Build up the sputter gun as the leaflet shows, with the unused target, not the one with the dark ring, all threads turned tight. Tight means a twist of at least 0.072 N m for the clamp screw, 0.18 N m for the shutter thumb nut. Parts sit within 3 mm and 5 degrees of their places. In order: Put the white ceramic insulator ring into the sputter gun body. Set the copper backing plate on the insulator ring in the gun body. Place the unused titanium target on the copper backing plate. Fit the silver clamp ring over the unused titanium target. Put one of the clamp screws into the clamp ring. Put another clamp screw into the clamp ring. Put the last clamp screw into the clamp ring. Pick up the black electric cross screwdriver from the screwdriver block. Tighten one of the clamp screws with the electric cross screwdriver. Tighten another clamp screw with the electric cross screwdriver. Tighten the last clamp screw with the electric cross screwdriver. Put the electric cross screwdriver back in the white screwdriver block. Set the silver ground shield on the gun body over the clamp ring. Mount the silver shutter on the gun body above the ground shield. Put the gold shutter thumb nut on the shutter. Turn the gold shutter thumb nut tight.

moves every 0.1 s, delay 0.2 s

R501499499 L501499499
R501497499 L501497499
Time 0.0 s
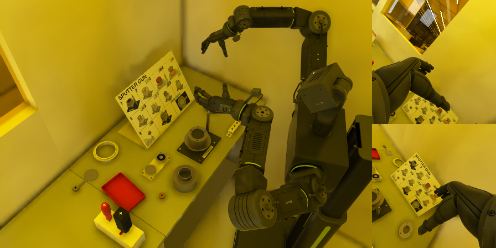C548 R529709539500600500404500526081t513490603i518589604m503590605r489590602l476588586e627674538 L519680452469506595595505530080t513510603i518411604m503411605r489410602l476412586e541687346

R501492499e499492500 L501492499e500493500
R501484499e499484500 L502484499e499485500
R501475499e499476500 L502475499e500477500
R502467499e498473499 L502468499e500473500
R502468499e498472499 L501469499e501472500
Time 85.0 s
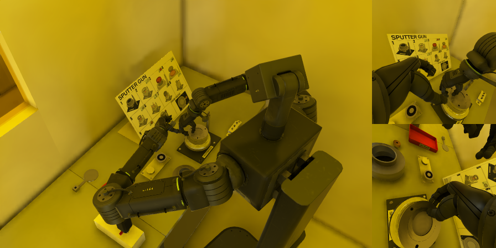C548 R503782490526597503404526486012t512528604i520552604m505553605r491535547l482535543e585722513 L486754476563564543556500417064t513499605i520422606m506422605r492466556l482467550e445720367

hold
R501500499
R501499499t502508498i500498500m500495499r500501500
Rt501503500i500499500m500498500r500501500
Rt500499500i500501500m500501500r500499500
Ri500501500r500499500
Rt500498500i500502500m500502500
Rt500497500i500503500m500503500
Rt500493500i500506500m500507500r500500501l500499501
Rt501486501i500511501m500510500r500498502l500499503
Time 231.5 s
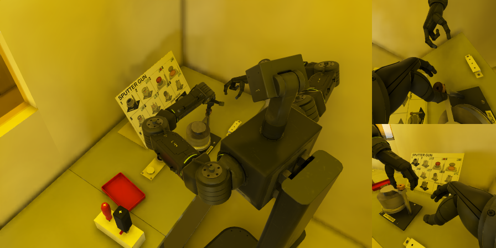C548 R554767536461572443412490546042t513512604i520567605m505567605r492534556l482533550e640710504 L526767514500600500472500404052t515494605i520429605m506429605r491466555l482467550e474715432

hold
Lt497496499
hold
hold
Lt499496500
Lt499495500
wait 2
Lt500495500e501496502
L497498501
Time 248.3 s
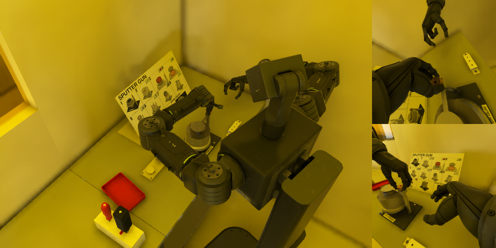C548 R554767536461572443412490546042t513512604i520567605m505567605r492534556l482533550e640710504 L525767510500600500471500404018t519476604i521445605m504446605r492466551l482467546e470713430

L500499498500511500500
L500499498499531500500t492478492r500499498l500499499
L500499498499551500500
L499499499500563500500
L501498499501561498500t492479492r500499499l500499499
L502498498502543498500
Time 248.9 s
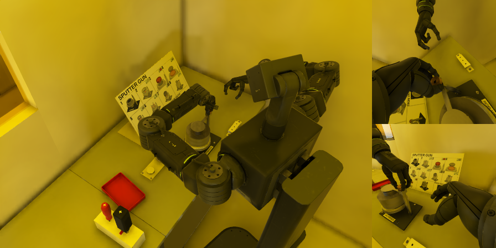C548 R554767536461572443412490546042t513512604i520567605m505567605r492534556l482533550e640710504 L525767510499600498448498415017t517475604i521445605m504446604r492465548l482466544e470713430

hold
Li497516495m502506498r499499500
L503498495500503500500
hold
Lt505482494i498516495m500504499
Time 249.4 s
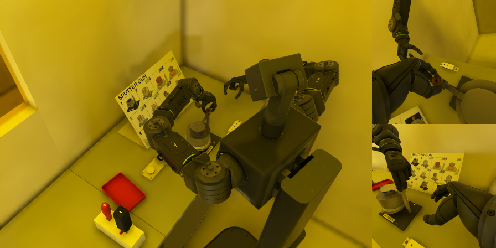C548 R553767536461572442412490546042t513512604i520567605m505567605r492534556l482533550e641710504 L524767511500600500411500455017t512476604i521443606m504449604r492465547l482465543e476717433

Lt505484495i499514496m500503499
Lt502492498i500506498m500501499
Lt499500500i500499500m501500500
L502499494500501501500t500501500m501499500
Lt500501500i499498500m501498500
L502499495500489501500t500502500i500498500m501498500
L500499496500471501500t501503500i500496500m500498499e485489492
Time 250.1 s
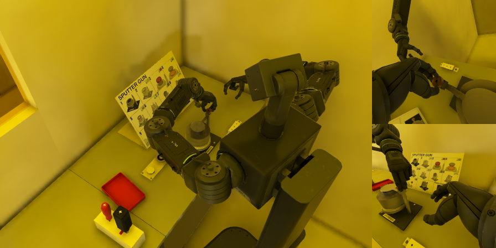C548 R553767536461572442412490546042t513512604i520567605m505567605r492534556l482533550e641709504 L525767511501600500410500456017t506475603i519442606m505448604r491464547l482465543e476717433

L499499497500455501500t505507501i500496500m500493500r500502502l500501503
L499499497501447500500t508507501m500492500r501502503
L500499498501445499500t507505501i501499500m500492500r500501505l501502505
L501499498501445499500t504501500m500497500r500501504l500501502
L502499499501445499500m500501500l501502503
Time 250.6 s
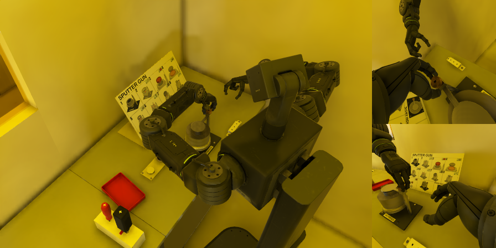C548 R554767536461572443412490546042t513512604i520567605m505567605r492534556l482533550e641710504 L525767510499600499435498424031t509482604i519438606m505440605r491466549l481465545e471712430

L502498499501445500500t500498500i500502500m500500501r500500504l500501503
L501498500502457500500t500495500i500506499m500504500
L500498499501474501500i500506500m500505500
L499499499501489501500t500496500i500506500
L499499498t500496500i500505500m500505500
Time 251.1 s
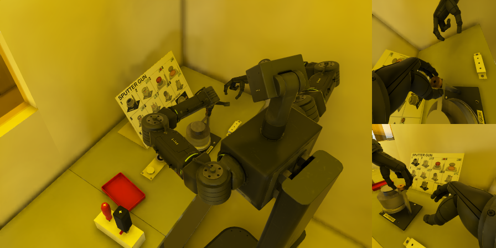C548 R554767536461572443412490546042t513512604i520567605m505567605r492534556l482533550e640710504 L525767510501600499506499400031t512482604i520440605m505437605r491466555l482468550e473712432

L500499498500508500500t500501500i500501500m500505500
L500499498500521500500m500505500
L500499498500532500500t500498500i499503500m500501500e489494493
L500499498500537500500t501488497i499508498m500504498r500500498l501499499
L500499498501530500500t502479494i498512496m500508496l501500498
